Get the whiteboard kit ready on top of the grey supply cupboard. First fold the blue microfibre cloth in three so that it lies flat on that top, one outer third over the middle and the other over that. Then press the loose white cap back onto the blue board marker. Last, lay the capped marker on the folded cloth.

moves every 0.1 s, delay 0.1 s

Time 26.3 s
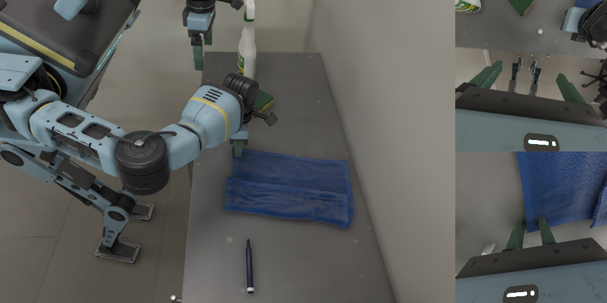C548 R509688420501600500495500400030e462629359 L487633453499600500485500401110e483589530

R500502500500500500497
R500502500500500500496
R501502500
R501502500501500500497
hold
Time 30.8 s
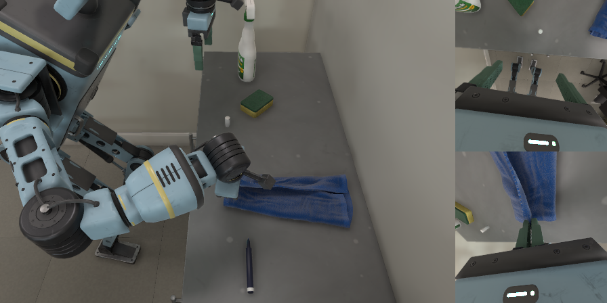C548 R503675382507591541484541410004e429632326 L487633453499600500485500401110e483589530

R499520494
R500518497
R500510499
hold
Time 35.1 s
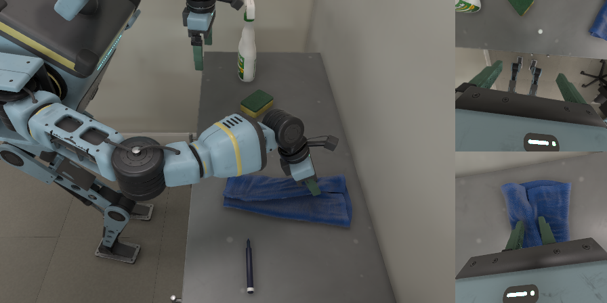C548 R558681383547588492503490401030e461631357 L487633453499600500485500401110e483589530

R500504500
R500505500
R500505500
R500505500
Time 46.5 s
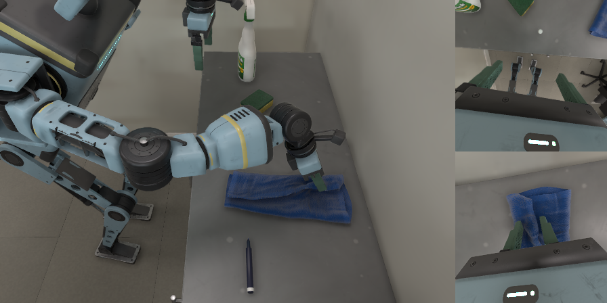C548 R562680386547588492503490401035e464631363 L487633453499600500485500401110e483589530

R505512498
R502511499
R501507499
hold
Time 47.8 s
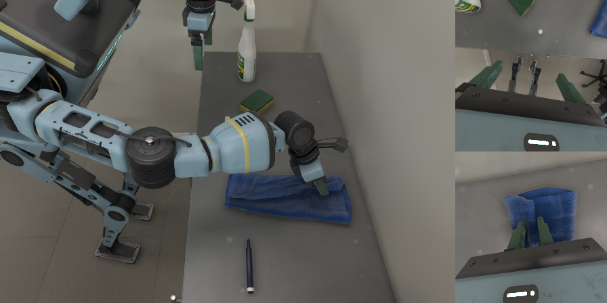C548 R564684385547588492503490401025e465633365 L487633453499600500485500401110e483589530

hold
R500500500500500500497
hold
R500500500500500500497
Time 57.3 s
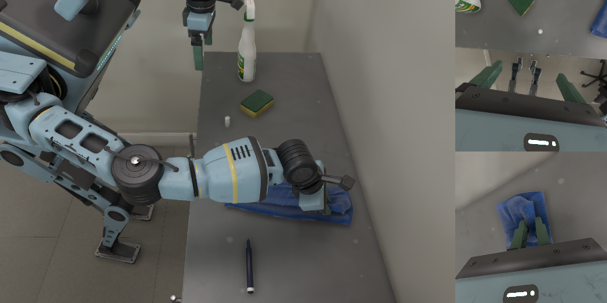C548 R563683369548587505486513402018e460634356 L487633453499600500485500401110e483589530

R498503490493500501500
R499495494496500501500
R500485497
R500480500
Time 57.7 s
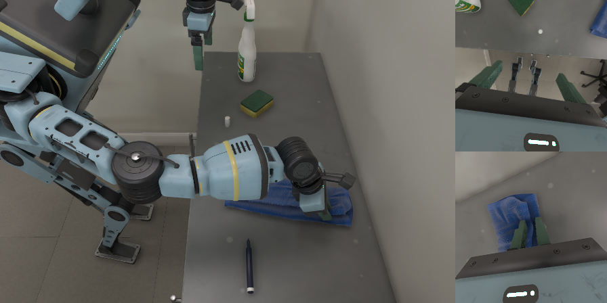C548 R563681365547588497485504401018e460632356 L487633453499600500485500401110e483589530

R500483501
R500490500
hold
R500500500
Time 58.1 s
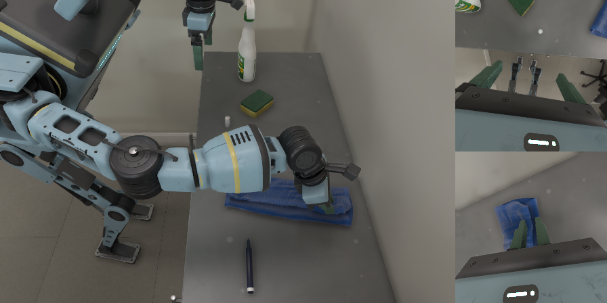C548 R563675365547588497485504401018e460630356 L487633453499600500485500401110e483589530

hold
R500501501500500500510
R503506504
R506511507
R506514507
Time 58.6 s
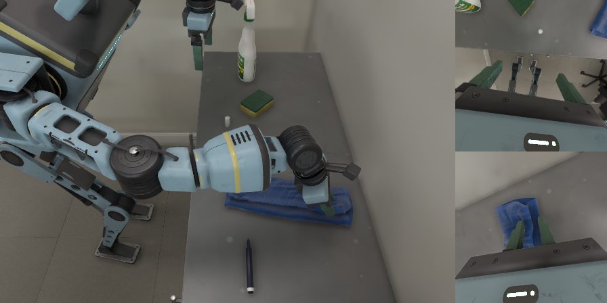C548 R563677367547588497486504401028e462631359 L487633453499600500485500401110e483589530

R503515504
R501515501
R500513499
R500507500
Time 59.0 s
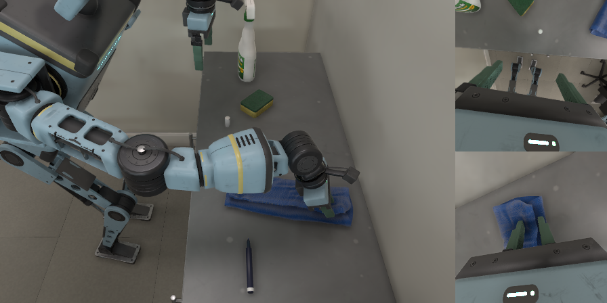C548 R565683368547588497485504401028e462634360 L487633453499600500485500401110e483589530

hold
R500500500
R500500500500500500497
R501500500
hold
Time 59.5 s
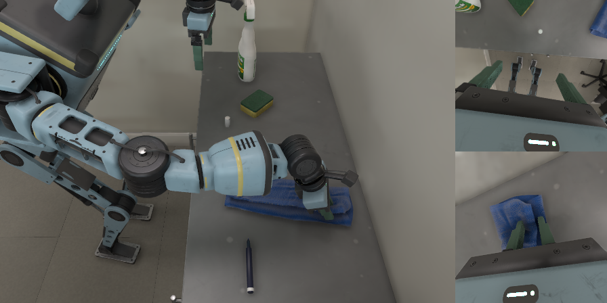C548 R565684368547588497485504401025e462634360 L487633453499600500485500401110e483589530

R501500500500500500497
R500500500
R500500500500500500497
hold
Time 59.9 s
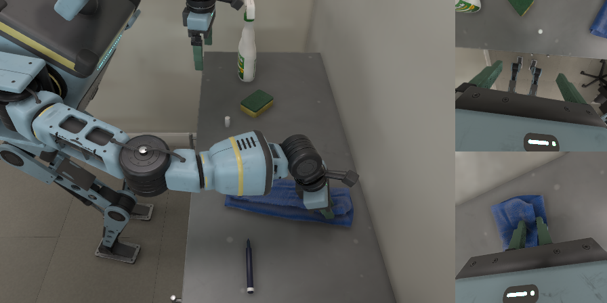C548 R565684368547588497485504401019e463634361 L487633453499600500485500401110e483589530

R500500500499500500497
hold
R500500500500500500497
hold
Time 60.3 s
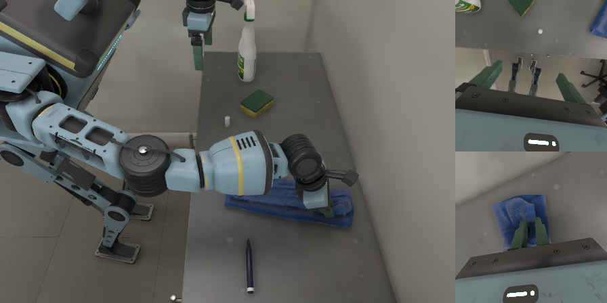C548 R565684368547588496485504401013e463634361 L487633453499600500485500401110e483589530

R500500500500500500497
hold
R500500500500500500497
hold
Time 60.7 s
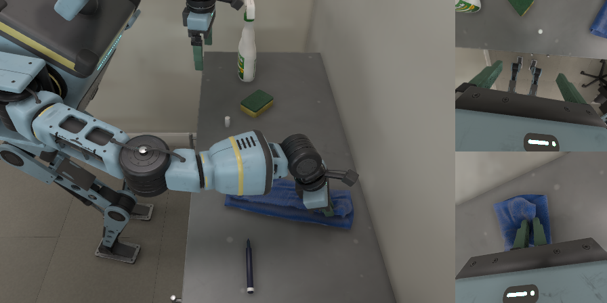C548 R565684368547588497485504401006e463634361 L487633453499600500485500401110e483589530

R500500499500500500497
hold
hold
hold
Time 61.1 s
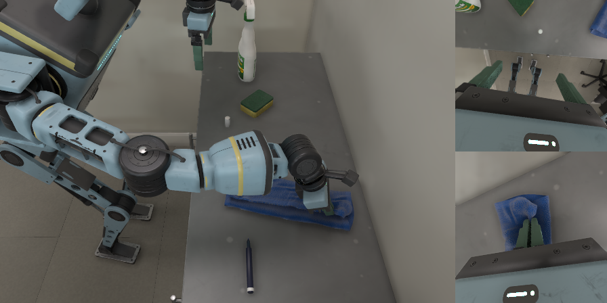C548 R565684368547588497485504401003e463634361 L487633453499600500485500401110e483589530

hold
R500501500500500500508
hold
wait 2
R501495500500500497500
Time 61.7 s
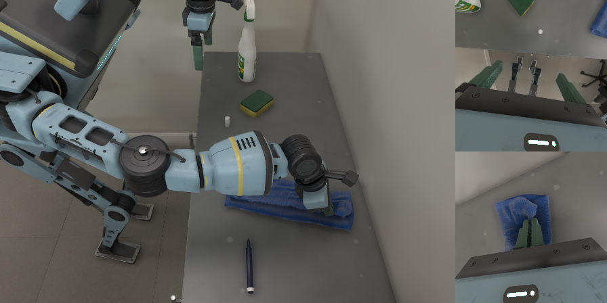C548 R565685368547588497485504401004e463634361 L487633453499600500485500401110e483589530

R501490499499500493500
R501486498498500490500
R501485498498500490500
R501487499499500491500
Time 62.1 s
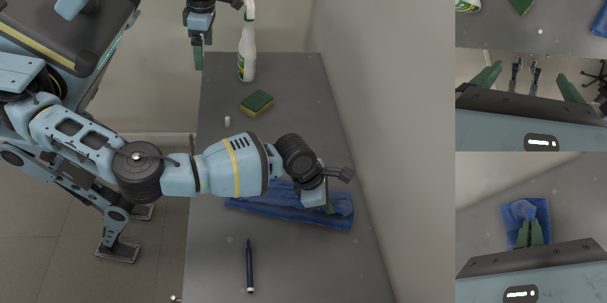C548 R565680368556583495486504401004e458633353 L487633453499600500485500401110e483589530

R501490500499499493500
hold
R500498499500500499500
R500500500
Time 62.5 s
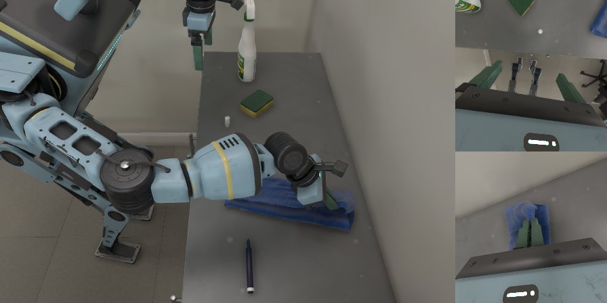C548 R565677367563578494486504401004e456633350 L487633453499600500485500401110e483589530

hold
hold
R500500500
R501501496499500498500
R503501490499500496500
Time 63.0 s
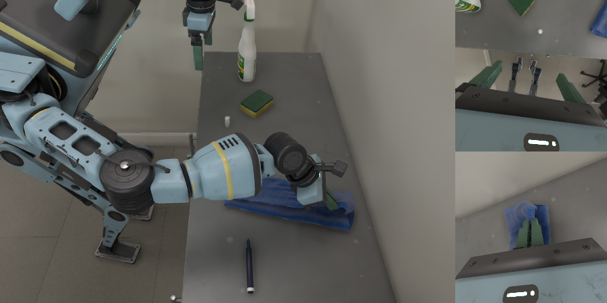C548 R566677367563578494486504401004e456633350 L487633453499600500485500401110e483589530

R503505489499500495500
R500509493499500496500
R496511500
R492509504500500499500
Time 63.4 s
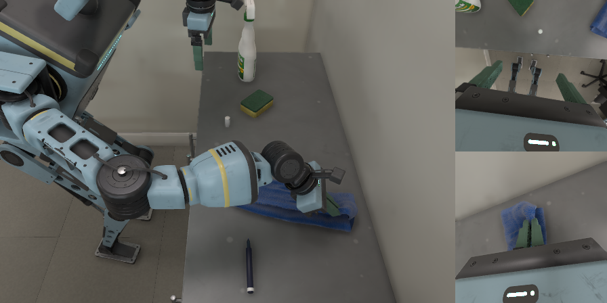C548 R566679364567574493486503401004e454635348 L487633453499600500485500401110e483589530

R490507506501500500500
R490507504501500503500
R493506504
hold
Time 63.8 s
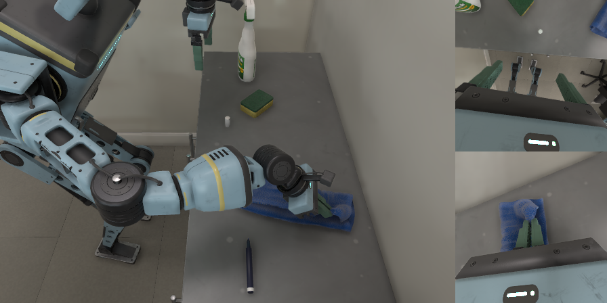C548 R562683366566575494486504401004e452637346 L487633453499600500485500401110e483589530

R500501500500500501500
R500500500
hold
R500500500500500500516
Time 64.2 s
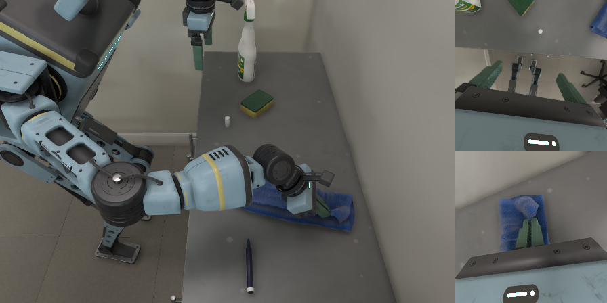C548 R562683366565576494486504401004e452637346 L487633453499600500485500401110e483589530

hold
hold
hold
R500499500500500501500
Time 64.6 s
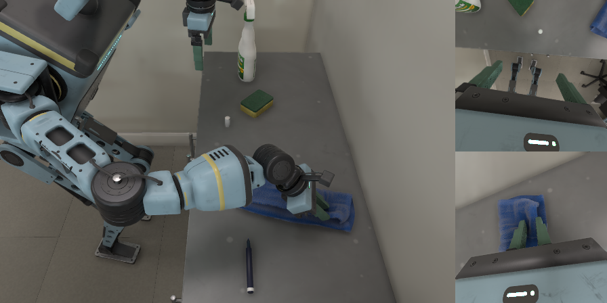C548 R562683366565576494486504401020e452637346 L487633453499600500485500401110e483589530

R501497499500500504500
R502495499501500506500
R501494499502500508500
R501494498502500508500
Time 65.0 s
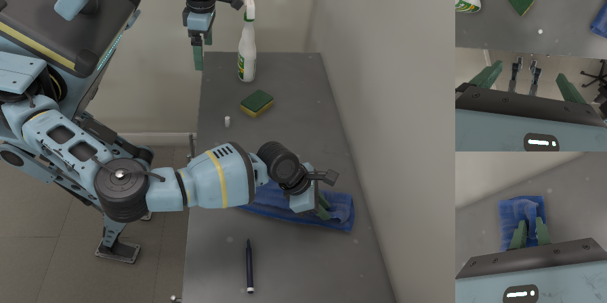C548 R562682366560580494486504401020e455635349 L487633453499600500485500401110e483589530

R501495499501500507500
R500497499
R500498500500500502500
hold
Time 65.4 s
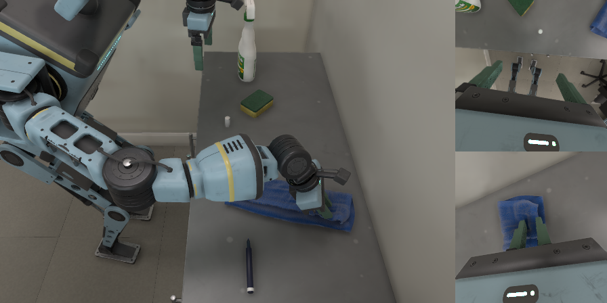C548 R562680365553585495486504401020e458633352 L487633453499600500485500401110e483589530

R500500500500500500500
hold
hold
R495489498 L501503500501501502460
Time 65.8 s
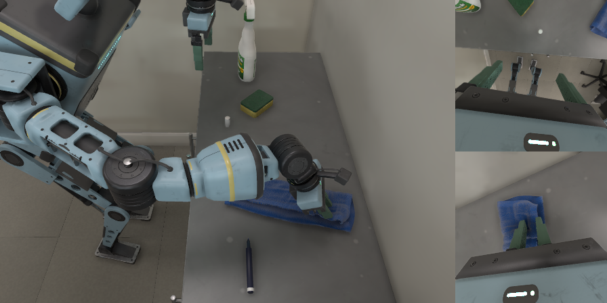C548 R562680365553585496486504401020e458633352 L487633453499600500485500401110e483589530

R490479495501502501512 L501506499501501503460
R485479489503508502500 L501509498501502505460
R481486486505513505500 L502512499502503506460
R481492485507516506500 L503514499503503507460
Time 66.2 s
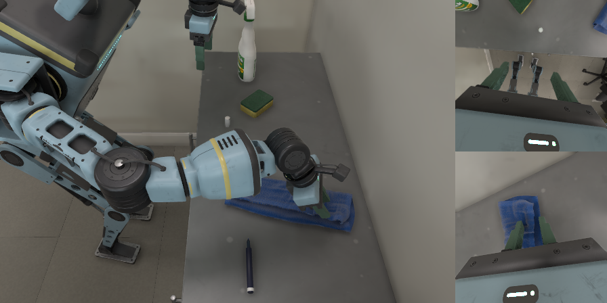C548 R558673363551586494480505402032e455630348 L487635453495600501483500402078e484591528

R482497486507517506500 L503516498503503508470
R482499486506517506500 L504516498503504509500
R483498487506516506500 L504516498503504509500
R483498487507516506500 L504516498503504509500
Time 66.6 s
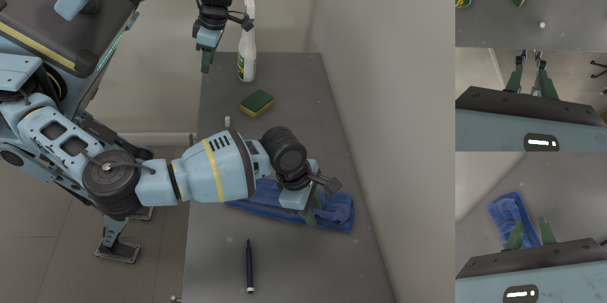C548 R549671356540591491453512412032e452627344 L489642452481598507476502403034e487599524

R482499486507517506500 L503517498503504509500
R482499487506517506500 L503517498503504509500
R482498487506516506500 L504516498503504509500e502510488
R483498487506516507500 L504516498503504509500e501507486
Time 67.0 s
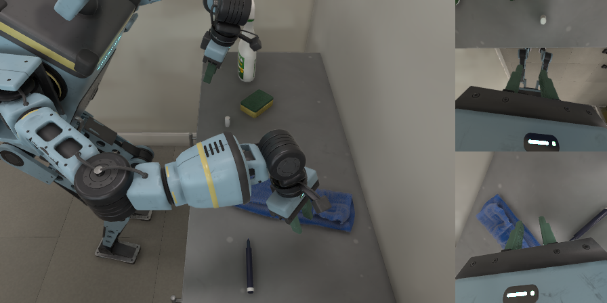C548 R542670350529595491432514428032e449626342 L490650451468594512470502405034e489605519

R483498487507517507500 L503515498503503508500e500504486
R483498488507517506500 L503516498503503508500e500506486
R482498488506516506500 L504515498503504509500e500509484
R482498487506516506500 L504515498503504509500e499507482
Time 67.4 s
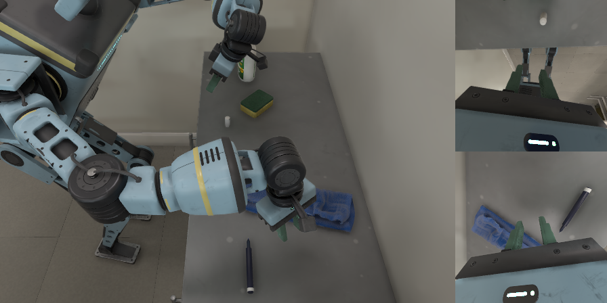C548 R534669344518598495415513449032e448625340 L492657450457588518465502406034e489608512

R483499488506517506500 L504516498503504509500e499510481
R483498488506517506500 L504516498503504509500e498512482
R483498488507517506500 L504516498503504508500e497511481
R482500487507516506500 L506517497503503507500e497515478
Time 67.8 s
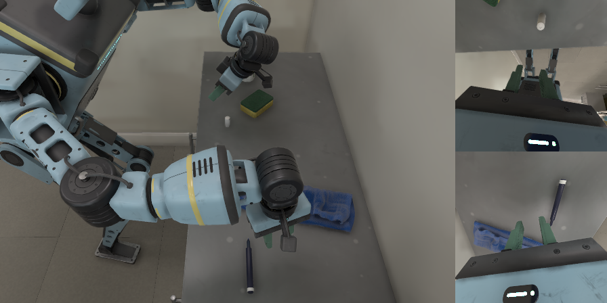C548 R527668338508600501404508473032e445625338 L494663450446581525459501409034e488613504

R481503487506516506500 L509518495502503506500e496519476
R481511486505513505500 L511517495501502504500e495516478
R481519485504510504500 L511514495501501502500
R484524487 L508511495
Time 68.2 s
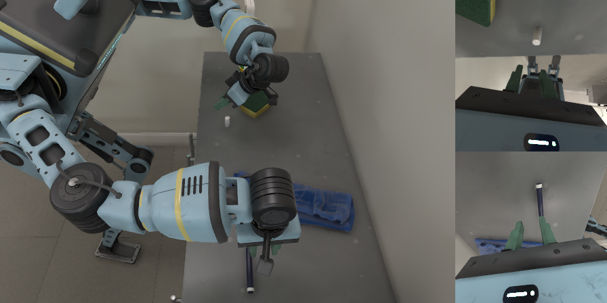C548 R520670333502600508400502493032e442626335 L497670448441576529456500410034e487618496

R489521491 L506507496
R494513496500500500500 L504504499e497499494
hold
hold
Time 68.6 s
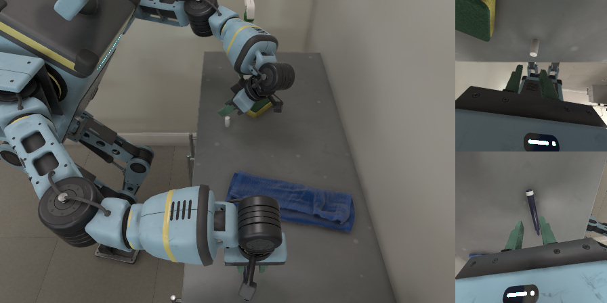C548 R515679329500600510400500498032e438630332 L500674447441575529456500410034e485621491

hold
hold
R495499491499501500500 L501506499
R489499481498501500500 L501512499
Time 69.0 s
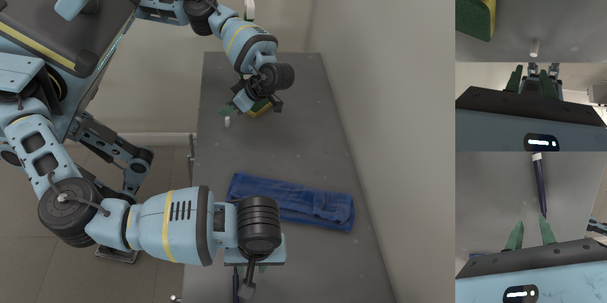C548 R515679329500600510400500498032e438630332 L500673447441575529456500410034e485621491

R484501472497501501500 L501515499
R483504470496501501500 L502515500
R488512479 L501516500
R494520490 L501516499500499500500
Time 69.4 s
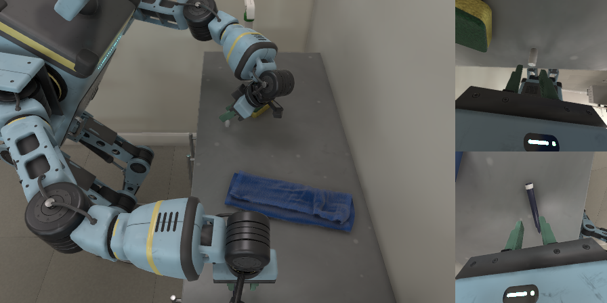C548 R508680317500600505400500500032e432631328 L500680446441575529456500410034e484626489

R499521497499500500500 L502515499
R500518499 L502512500
R500511501
Re500498500 L500502500
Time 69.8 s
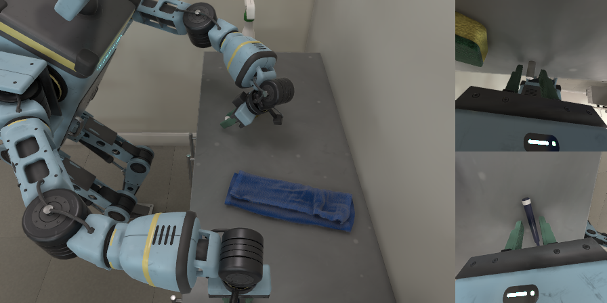C548 R507688316500600504400500500032e432633328 L501686446441575529456500410034e484629487

R500500500
R500500500500500500468 L500500500500500500466
hold
hold
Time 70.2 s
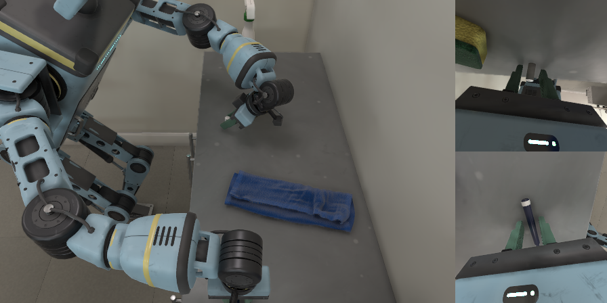C548 R507689316500600504400500500016e432633328 L501686446441575529456500410023e483629487

hold
hold
hold
R500491499 L500487500
R500482500 L500475499499500499500
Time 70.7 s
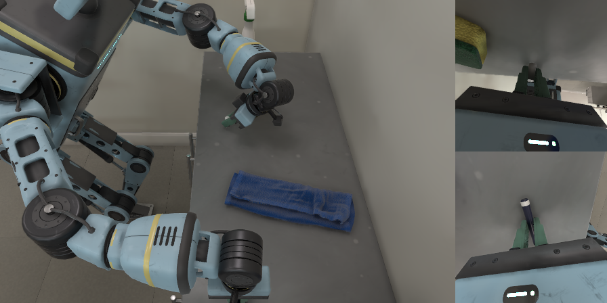C548 R507689316500600504400500500012e432633328 L501686446441575529456500410013e483629487

R501473502 L499470496496499495500
R502470507501497500500 L497472493493497491500
R506475517501492499500 L497482490490496489500
R509485526501488499500 L498494488489495487500
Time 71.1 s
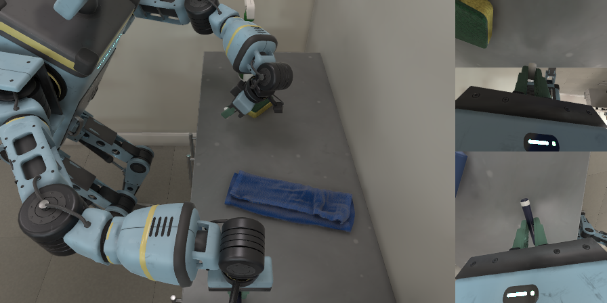C548 R508677318500600505400500497012e432628328 L500673444448583522459498409013e487616497

R511492531501487499500 L498501488488494487500e505479526
R511497532501486499500 L499503488488494487500e503481526
R510498532501486499500 L498503488488494486500e503486525
R510498531501486498500 L498503487488495486500e502488521
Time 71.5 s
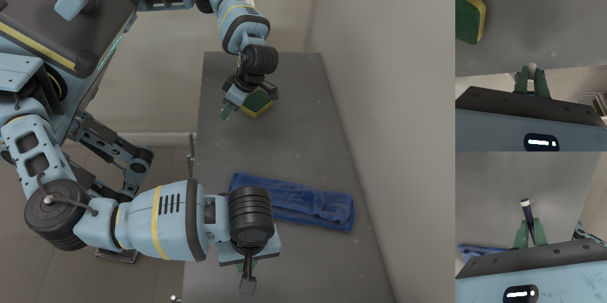C548 R512674331501600506403502476012e436628330 L500674439465594503465490407013e488609508

R510498532501487498500 L498503487488495486500
R510498532502487499500 L499503487489494486500
R511498531502486499500 L499503488489495486500
R511498531501486499500 L499502488488495487500
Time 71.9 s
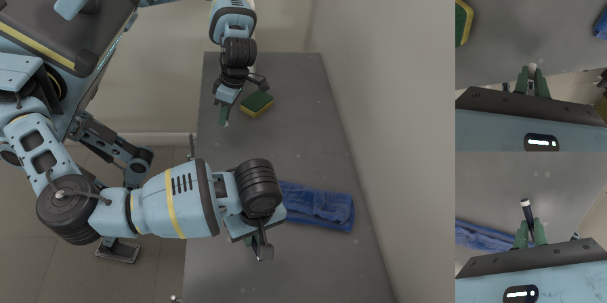C548 R516673345501600508410505457012e440628333 L499675433486598485470482407013e488603515

R510498532501486498500 L499502487488494486500
R510498532501486498500e513498510 L500502488489494486500
R510498531501486499500e512495511 L499501488489495486500
R511498531501486499500e514497513 L499501488488495486500e492481497
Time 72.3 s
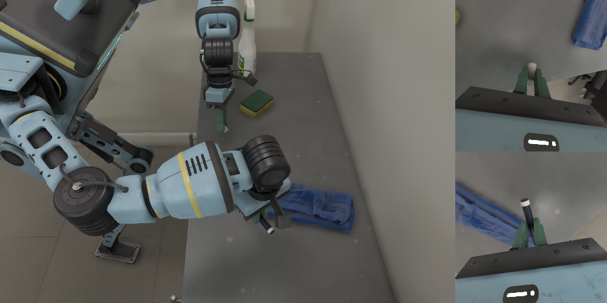C548 R520672357502600509420507441012e444628337 L499676428506595470472473408013e487599518

R511498531501487498500 L499501488488495486500e493485494
R510498531501487498500 L498500489489494487500e499498497
R510498532501486499500 L499500489489494487500e503508497
R510498532501486499500 L500499488488494486500e505513496
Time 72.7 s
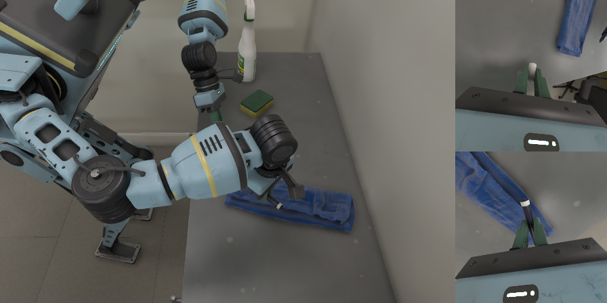C548 R525671373502599511436510424012e452627345 L498676423531584455473463411013e485595516

R510498531501486499500 L499499488488495486500
R510497531501486498500 L500498488488495486500
R509498530501488498500 L505498487488494486500
R508498526501489499500 L511498486489495487500
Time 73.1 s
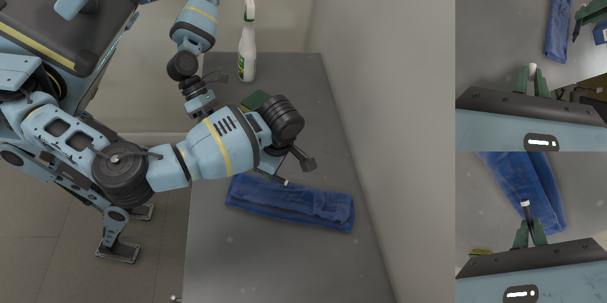C548 R529670387501599513453512412012e458627352 L498676418550567445471454416013e488604513

R507499519501491499500 L517499487493497492500
R505499513501494499500 L520499490
R502500507 L513499494
R500500503500499500500 L504500498
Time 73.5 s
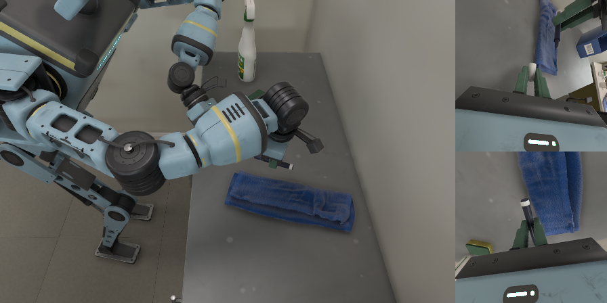C548 R531669394501599515464514408012e461627356 L505676413559557442469450419013e489609511

L500500500500500499500
hold
hold
L502495491e497494492
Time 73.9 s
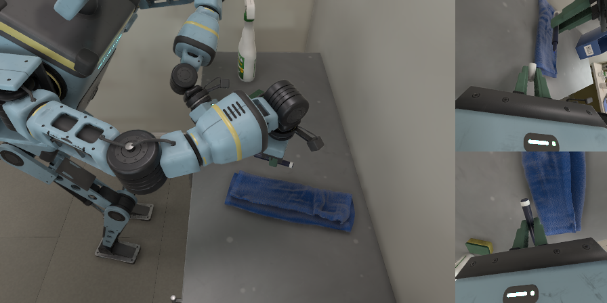C548 R531669395501599515464514408012e461627357 L505676413559556442469450419013e489609511

L503490482
R500500499 L504488477
L506488478
L508491484
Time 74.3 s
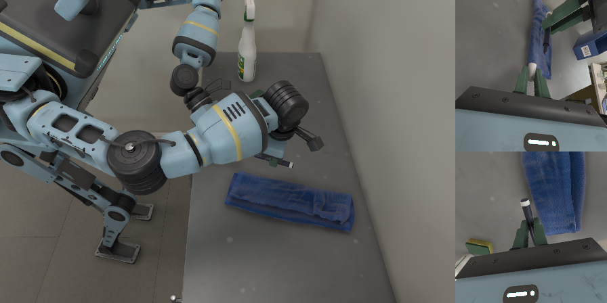C548 R531669395501599515464514408012e461627357 L507672405559557443469450419013e487606504

L509496491
L511499495
L511500496
L512500495
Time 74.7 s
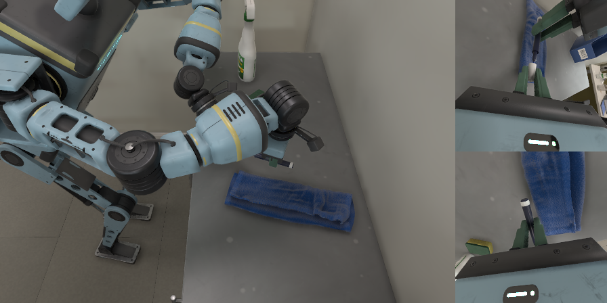C548 R531669395501599515464514408012e461627357 L511670401559556442469450419013e486607502

L512500495
L511500496
L510500496
L509501496e498498495
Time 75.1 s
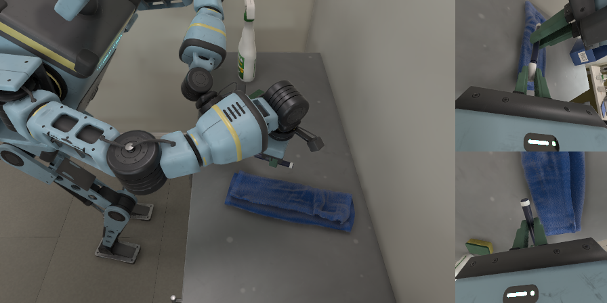C548 R531669395501599515464514408012e461627357 L516670399559556442469450419013e486607501

L509500497e498497496
Le500501499
L508500500
hold
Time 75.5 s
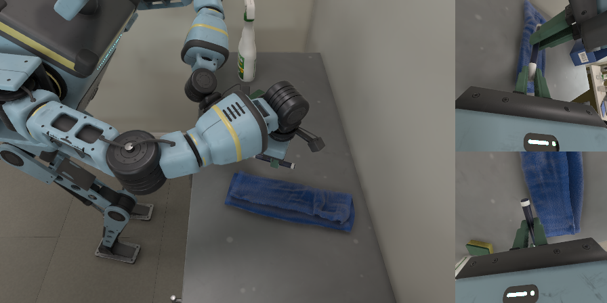C548 R532669394503599514464514408012e460626356 L517670398558557442468450419013e486607501

L507500500
hold
L510499499
L513500497
L516500497
